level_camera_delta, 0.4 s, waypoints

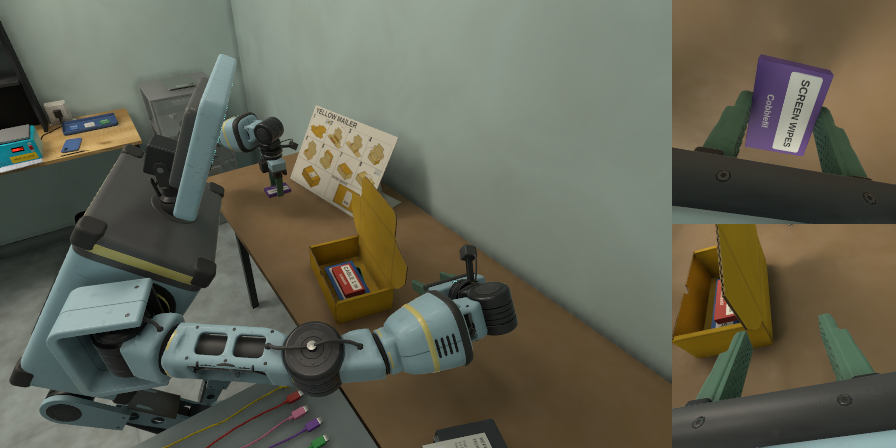R 193 620 632, -29 49 82, 94 0 33, 60. L -218 689 1163, 1 100 0, 46 0 -89, 53. Base. Camera 783, -2 59 81, 100 3 0

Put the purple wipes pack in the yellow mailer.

R500500500 L576478375499506500491 B500500500
